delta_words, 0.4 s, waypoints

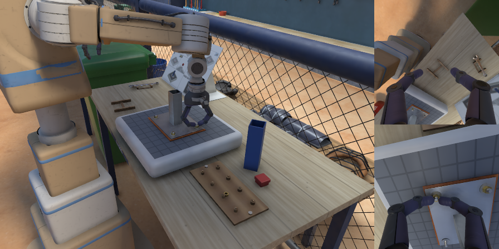R 33 520 895, 0 100 0, -95 0 -30, 7, tips 0 -13 130, 0 11 131. L -432 348 1264, 0 100 -1, 31 0 95, 57, tips 0 37 146, 0 -36 146. Base. Camera 599, 0 50 87, 100 1 0

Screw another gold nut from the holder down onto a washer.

R right 1 near 1 cw 15 open 2t500498500i500502500 L right 0t500500500i500500500 B500500500
